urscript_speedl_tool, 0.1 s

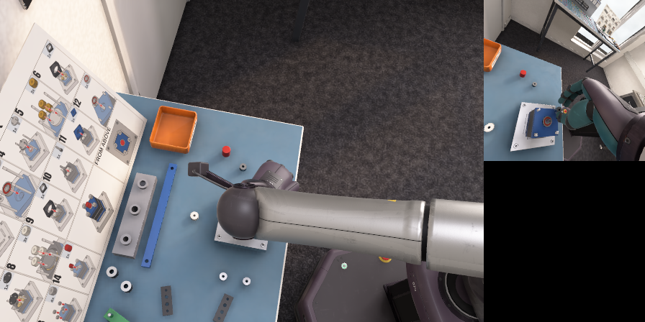R 83 800 302, -2 100 0, 55 1 83, 17, tips 15 31 124, 24 62 125, 6 62 125, -10 40 66, -22 39 59. Base. Camera 925, 5 91 42, 100 -6 0

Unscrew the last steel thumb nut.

speedl(in_tool([0.001, -0.002, 0.007, -0.01, 0.00, 2.07]), a=5)
rq_move(210)
set_thumb([0.000, 0.000, 0.000])
set_index([0.000, 0.000, 0.000])
set_middle([0.000, 0.000, 0.000])
set_ring([0.000, 0.000, 0.000])
set_little([0.000, 0.000, 0.000])
set_base([0.000, 0.000, 0.00])
